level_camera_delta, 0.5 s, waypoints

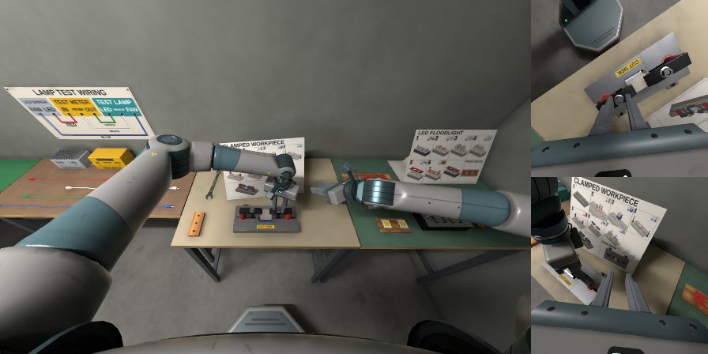R 210 566 444, -36 70 61, 86 0 50, 28. L 59 678 420, -1 100 0, -91 -1 41, 28. Base. Head 0 48. Camera 793, 0 75 67, 100 0 0

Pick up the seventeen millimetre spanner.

R500500500 L495461499500498500500 B500500500
